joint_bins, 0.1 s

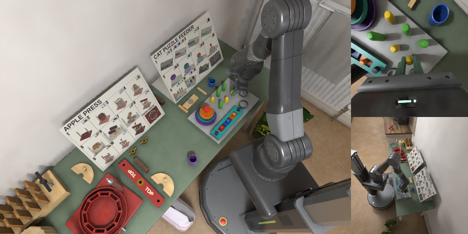R joints 7 47 103 24 28 -93, 462 -66 53, 8 18 -98, 91 -42 0, 19. Torso joints 434. Base. Camera -38 448 1068, 43 -15 -89, -39 -92 -3

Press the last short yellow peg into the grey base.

128 128 128 128 128 128 1 128 128 128 128
